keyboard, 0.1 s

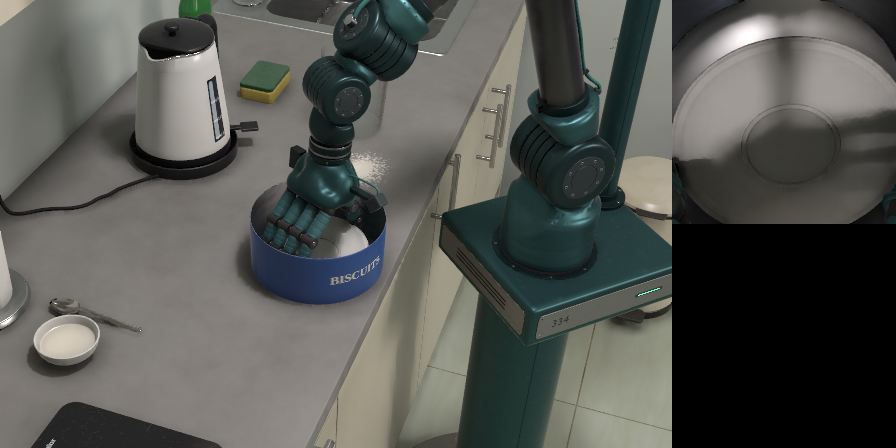R 5 971 1214, -7 99 -8, -68 -11 -72, 126, tips 0 -79 143, 35 79 143, 12 87 140, -12 87 140, -35 78 144. Camera 1005, 2 61 79, 100 -3 0

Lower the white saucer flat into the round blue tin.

> f3 l1 middle 0 -2 0 ring 0 2 -2
